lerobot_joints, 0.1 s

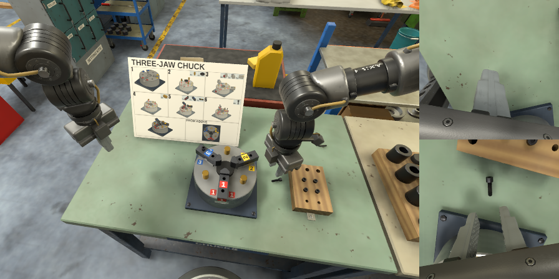R joints 98 26 -118 116 -69 -6 70, 452 -210 93, 2 -7 -100, -95 -33 0, 28. L joints 108 40 -116 114 -71 7 33, 481 291 172, 0 0 -100, 78 -62 0, 0. Torso joints 841. Base. Camera 126 -1 650, 62 0 -78, -1 -100 0
{"right_j1.pos": 97.6, "right_j2.pos": 25.5, "right_j3.pos": -117.8, "right_j4.pos": 116.4, "right_j5.pos": -69.2, "right_j6.pos": -5.9, "right_j7.pos": 69.6, "right_grip.pos": 25, "left_j1.pos": 108.1, "left_j2.pos": 40.4, "left_j3.pos": -116.3, "left_j4.pos": 114.3, "left_j5.pos": -71.4, "left_j6.pos": 6.6, "left_j7.pos": 33.3, "left_grip.pos": 0, "t1.pos": 840.8, "forward.pos": 0.0, "left.pos": 0.0, "turn_left.pos": 0.0}

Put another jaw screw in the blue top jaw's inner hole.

{"right_j1.pos": 94.7, "right_j2.pos": 25.8, "right_j3.pos": -119.6, "right_j4.pos": 113.8, "right_j5.pos": -67.8, "right_j6.pos": -7.9, "right_j7.pos": 75.9, "right_grip.pos": 25, "left_j1.pos": 108.5, "left_j2.pos": 40.5, "left_j3.pos": -116.2, "left_j4.pos": 114.5, "left_j5.pos": -71.7, "left_j6.pos": 6.9, "left_j7.pos": 33.4, "left_grip.pos": 0, "t1.pos": 837.7, "forward.pos": -0.1, "left.pos": 0.0, "turn_left.pos": 0.0}
